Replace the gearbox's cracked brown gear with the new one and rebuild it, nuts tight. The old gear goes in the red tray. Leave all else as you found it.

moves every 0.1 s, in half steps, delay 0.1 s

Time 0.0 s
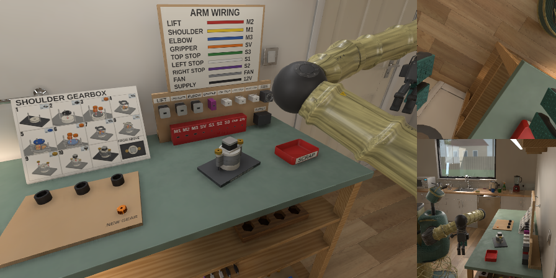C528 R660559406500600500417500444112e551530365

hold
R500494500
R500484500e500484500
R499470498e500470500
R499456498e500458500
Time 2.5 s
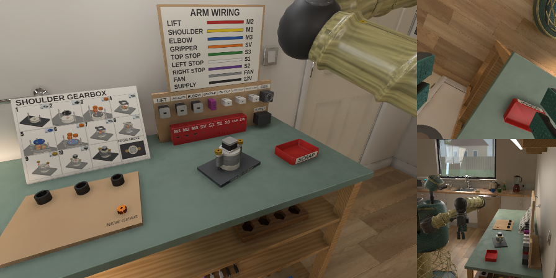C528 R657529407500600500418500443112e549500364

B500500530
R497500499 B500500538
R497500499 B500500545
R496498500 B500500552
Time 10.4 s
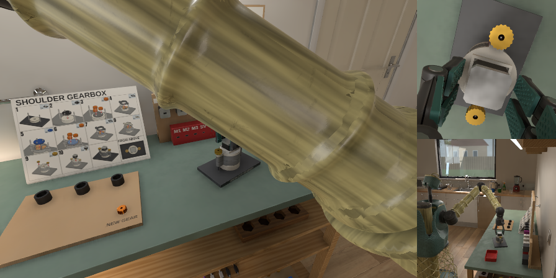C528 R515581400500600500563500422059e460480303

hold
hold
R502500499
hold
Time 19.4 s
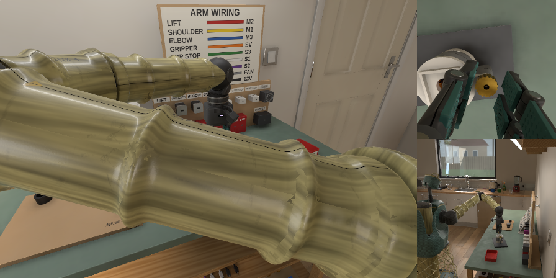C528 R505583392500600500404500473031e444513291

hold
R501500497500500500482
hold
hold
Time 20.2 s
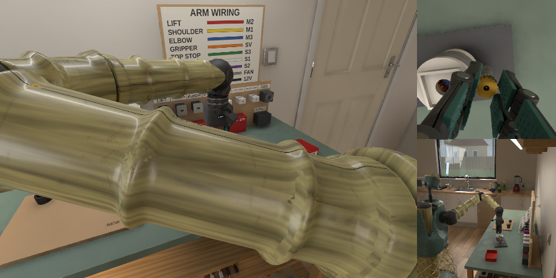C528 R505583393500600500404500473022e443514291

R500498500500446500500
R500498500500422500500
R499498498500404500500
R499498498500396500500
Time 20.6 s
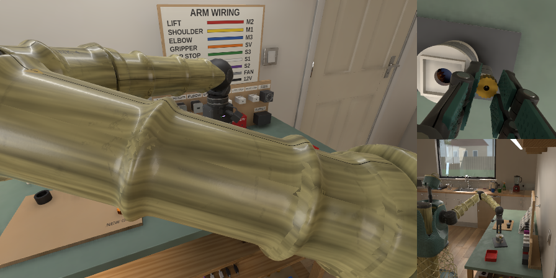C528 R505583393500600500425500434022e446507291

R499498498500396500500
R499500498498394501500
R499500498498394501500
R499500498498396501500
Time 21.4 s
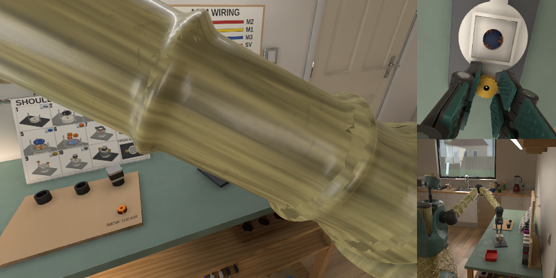C528 R506583393501600501567500426022e457483292

R498500497498390501500
R498500497498390501500
R498500497498390501500
R498500497497390502500
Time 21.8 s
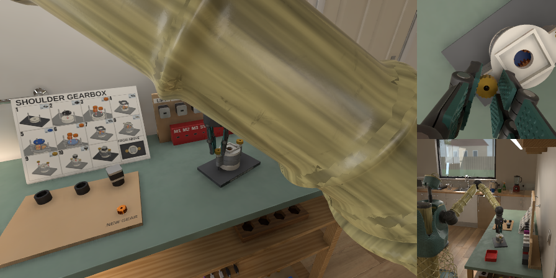C528 R506583393501600501600499499022e466469295

R498500497497388502500e570422527
R498500497498390501500
R497500495499390503500e584424534
R497500495498390504500
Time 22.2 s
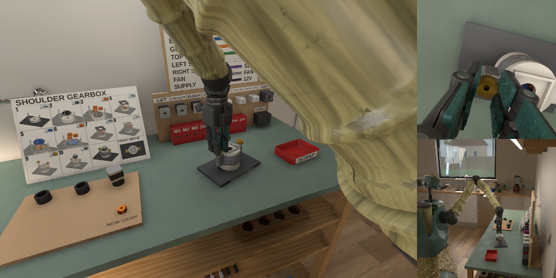C528 R506583393501600501568498573022e481454300

R497500495497390502500e596430542
R495500496497402502500e581446537
R495500496497422502500e541476522
R495500496497452502500
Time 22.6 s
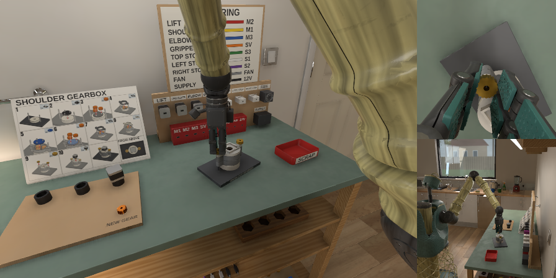C528 R506583393501600501499499600022e495444306

R495500496498480501500e508496505
hold
hold
R499500498500500500500
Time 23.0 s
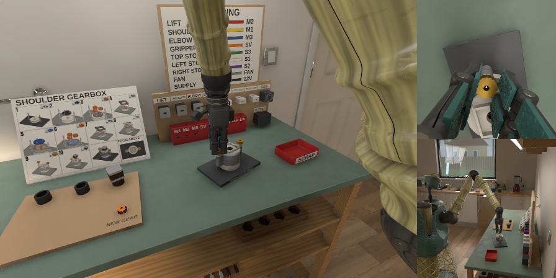C528 R506583393501600501484500599022e496443306

hold
hold
hold
R500500500
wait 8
R499500498498526501510
R498500497498554501509
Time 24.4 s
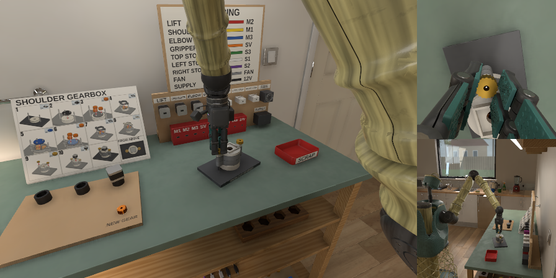C528 R506583393501600500486500599022e494444306

R498500497500580500500
R501500497500600500500e425556468
R502500499500608500500
R501500502500610500500
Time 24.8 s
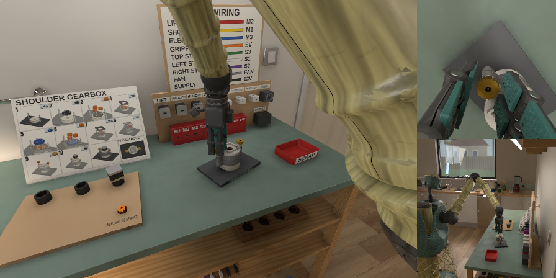C528 R505583392500600500539500592031e483452301

R500500500500610500500
R502500499500608500500e439568481
R503500501500608500500
R503500501500610500500
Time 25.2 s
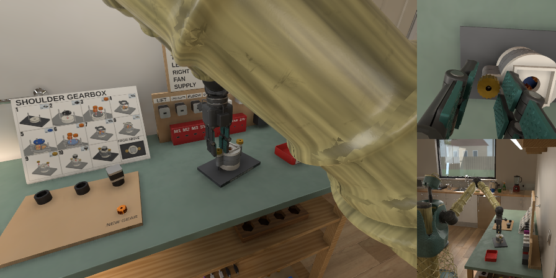C528 R505583393500600500594500533031e467468295

R500500500500610500500
R500500500500610500500
R502498499500608500500
R503498498500608500500
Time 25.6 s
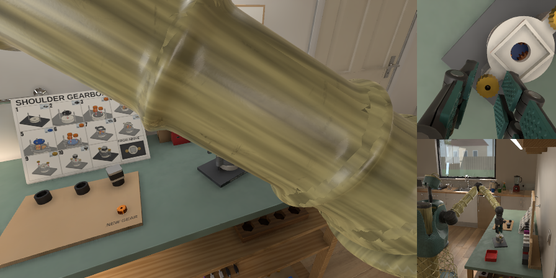C528 R505583393500600500583500444031e454487292

R502500499500608500500
R500500500500606500500
R500500500500604500500
R502500499500604500500
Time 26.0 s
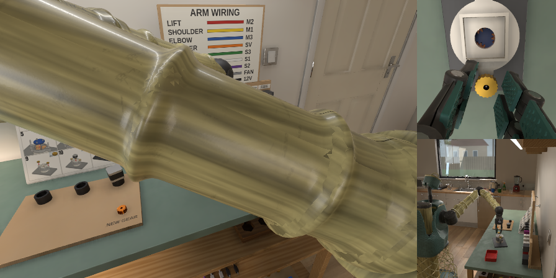C528 R505583393500600501516501401031e448500290

R502500499498604501500
R502500499498604501500
R503500501500604500500
R502498499500604500500
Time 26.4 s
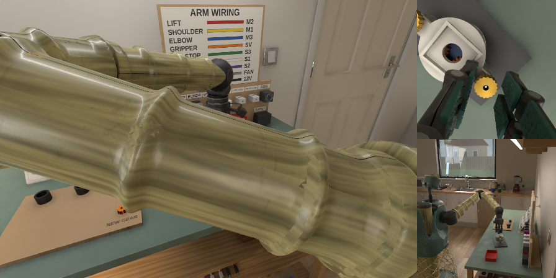C528 R505583393500600500441500419031e444511291

R500498500500592500500
R502500499500574500482
R502500499500532500500
R502500499500480500500
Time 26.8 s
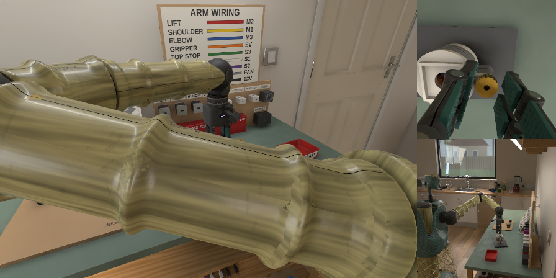C528 R506583393500600501405500468027e443517291

R502498499500438500500
R502498499500410500500
R502498499498398501500
R502498499498396501504
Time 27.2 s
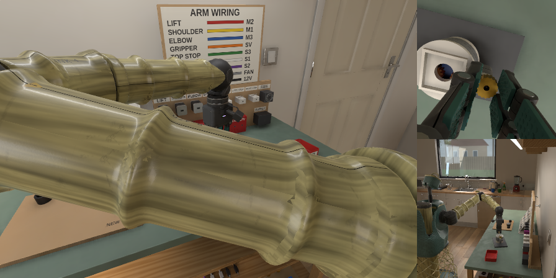C528 R505583393500600501426501433021e444512291

R501500497500396500500
R501500497501396502500
R499500498500396500500
R499500498500394500500
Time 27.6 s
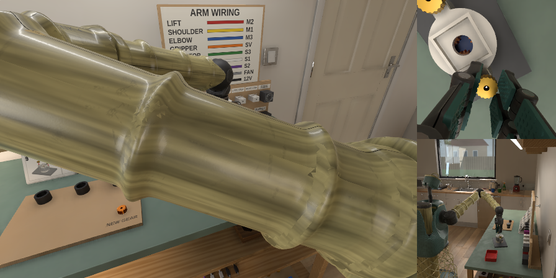C528 R506583393500600500505500400021e449498291

R499500498498394501500
R499500498498392501500
R499500498498392501500
R499500498499390503500
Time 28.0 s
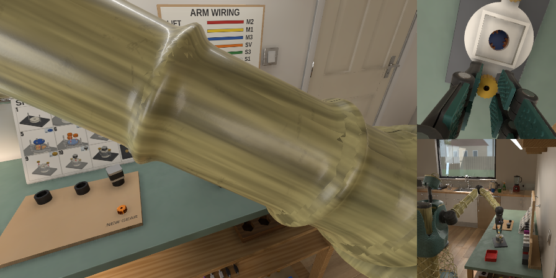C528 R506583393500600500569500428021e453489292

R499498498499390503500
R499498498499390503500
R499498498500390500500e553426514
R498498497498390501500
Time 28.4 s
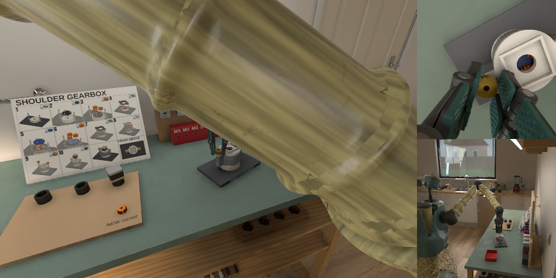C528 R506583393500600500599500512021e465471294

R498498497499390503500
R498498497499390503500
R498498497499392503500
R496498498498392501500e584428534
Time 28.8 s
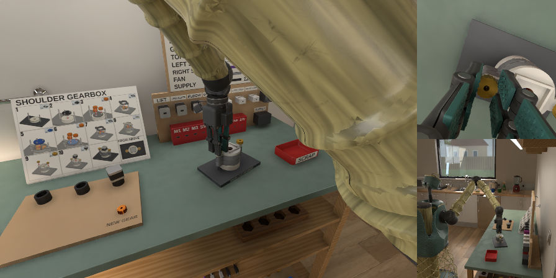C528 R506583393501600501558499582021e478456299

R496498498498396501500
R496498498498414504500
R496498498498440504500
R496498498498470501500
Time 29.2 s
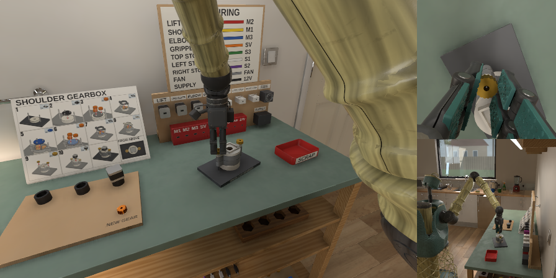C528 R506583393501600501492500600021e493445305

hold
hold
R499500498500500500500
hold
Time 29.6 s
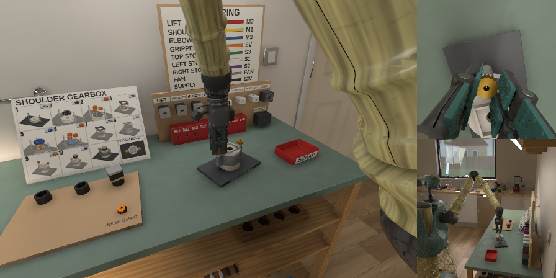C528 R506583393501600500483500599021e494445305

hold
hold
R500500500500500500500
hold
hold
hold
R500500500500500500500
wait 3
R500500500500506500510
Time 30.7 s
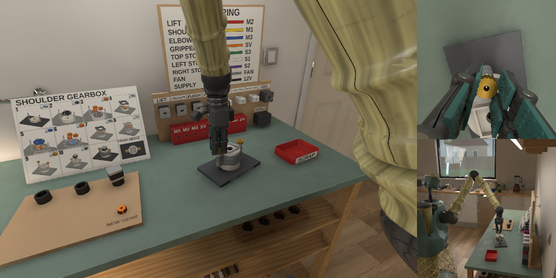C528 R506583393501600500482500598021e494445306

R499498498499528503500
R496498498499554503500
R498500497498580501500
R499500498499600498500
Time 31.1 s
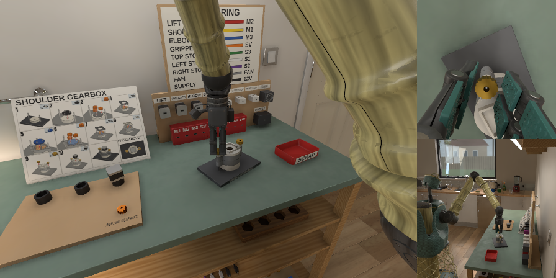C528 R506583393500600500520500598031e485450302

R500500500500608500500e423566470
R502500499500608500500
R503500498500608500500
R502500499500610500500
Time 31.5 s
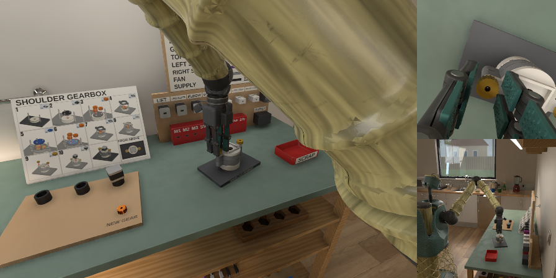C528 R506583393500600500586500552031e469466296

R500500500500610500500e447566486
R502500499499608498500
R503500501499608498500
R500500500500610500500
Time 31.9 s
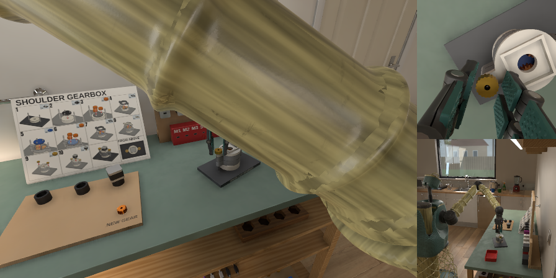C528 R506583393500600500596500472031e458481293

R500500500500610500500
R502500499500608500500
R503500498500608500500
R502498499500606500500
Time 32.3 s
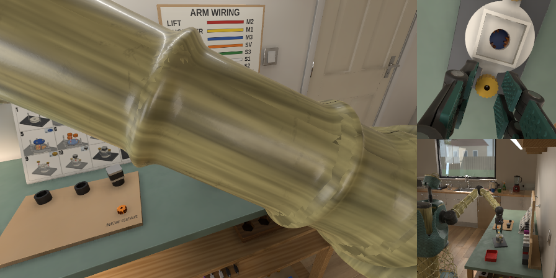C528 R505583393500600500553500415031e452492291

R502500499500604500500
R500500500500604500500
R502498499500604500500
R502498499500604500500
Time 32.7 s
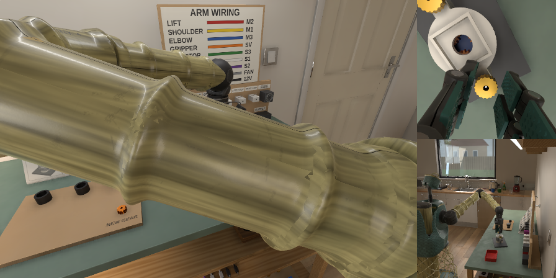C528 R505583393500600500467500405031e446506291

R502500499500604500500
R500500500500604500500
R500500500500592500500
R502500499500574500483
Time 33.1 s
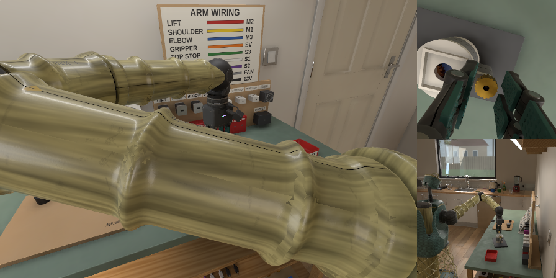C528 R505583393500600501412501453031e443516291

R502500499500532500500
R502500499498480501500
R502498499498436501500
R502498499500410500500
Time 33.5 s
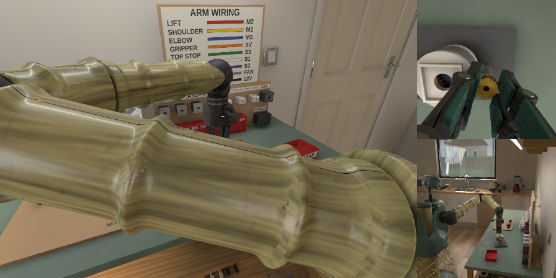C528 R505583393500600500415500447021e443515291

R502498499500400500500
R499498498498396501504
R499498498498394501500
R499498498499396503500
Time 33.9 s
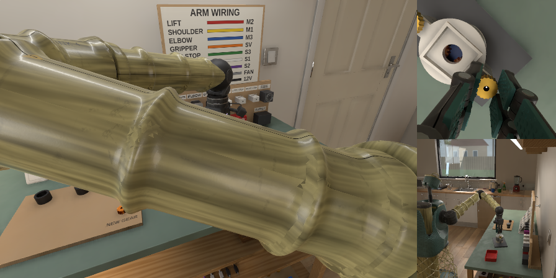C528 R505583393501600500476500403021e446505291

R499498498499396503500
R499498498501394502500
R499498498500394500500
R499500498498394501500
